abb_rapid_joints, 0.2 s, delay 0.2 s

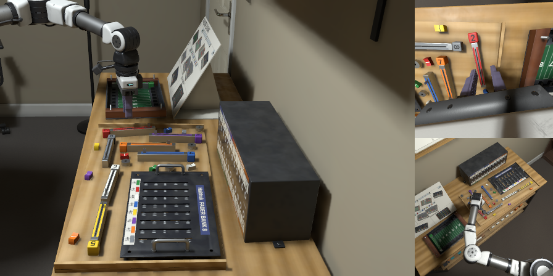R joints -50 97 97 90 83 84 123, 795 56 886, -1 1 -100, -31 95 1, 30. Torso joints 628. Base. Camera 1013 -1263 1462, 2 89 -45, 100 0 5
MoveAbsJ [-50.1,97.1,96.9,89.9,83.1,83.7,122.8], vmax, fine, tool0;
g_MoveTo 30.0;
Set_torso [627.7];
Set_base [0.0,0.0,0.0];

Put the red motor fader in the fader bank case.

MoveAbsJ [-49.5,96.1,97.4,89.6,83.5,83.2,124.6], vmax, fine, tool0;
